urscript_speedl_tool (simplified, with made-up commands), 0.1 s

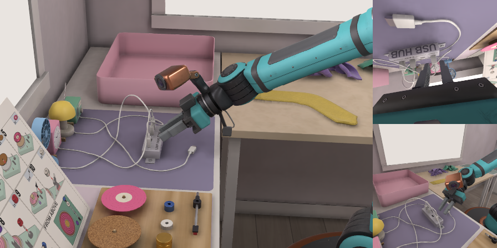R -38 659 1191, -80 60 -3, 4 0 -100, 25. Base. Camera 727, 1 47 88, 100 -2 0

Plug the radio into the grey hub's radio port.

speedl(in_tool([0.012, 0.003, -0.060, -0.35, 0.54, -0.33]), a=5)
rq_move(198)
set_base([0.000, 0.000, 0.00])
